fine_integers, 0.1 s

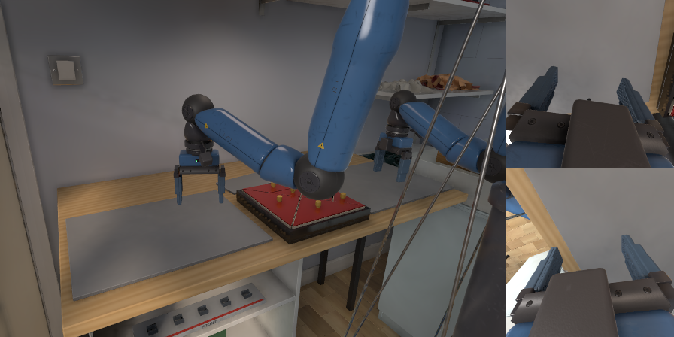R 413 -153 91, -2 3 -100, 100 8 -1, 94. L 358 461 87, 0 0 -100, -15 -99 0, 94. Base. Camera -404 554 438, 90 -27 -33, -28 -96 3
41296,-15273,9063,-21126,-22807,-196,9400,35820,46128,8667,-31326,2327,-15,9400,0,0,0

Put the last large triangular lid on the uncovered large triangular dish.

41799,-20455,8937,-22075,-22222,-18,9400,35836,46122,8664,-31300,2328,-33,9400,-1,0,-1
